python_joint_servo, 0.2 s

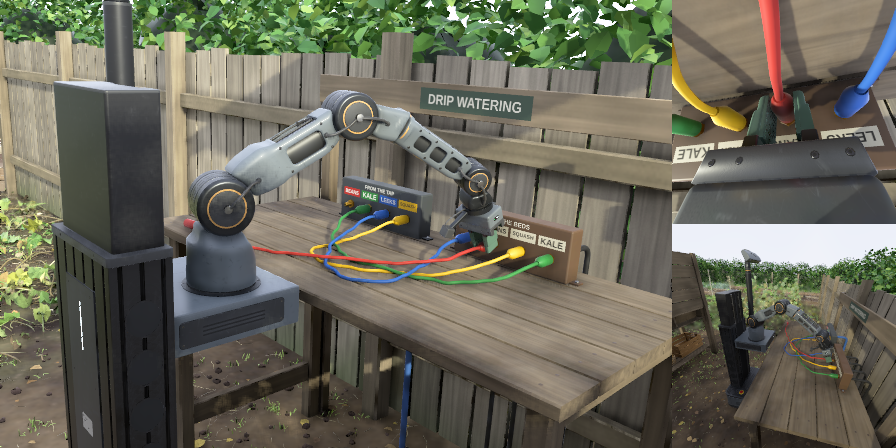R joints 19 51 69 13 37 -28, 680 -189 58, 42 0 -91, 0 100 0, 24. Torso joints 451. Base. Camera -593 -1067 484, 65 72 -25, 75 -66 4
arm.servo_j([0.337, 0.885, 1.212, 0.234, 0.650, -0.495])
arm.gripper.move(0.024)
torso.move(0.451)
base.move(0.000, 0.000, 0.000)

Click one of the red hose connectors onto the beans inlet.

arm.servo_j([0.335, 0.900, 1.185, 0.233, 0.657, -0.494])
arm.gripper.move(0.001)
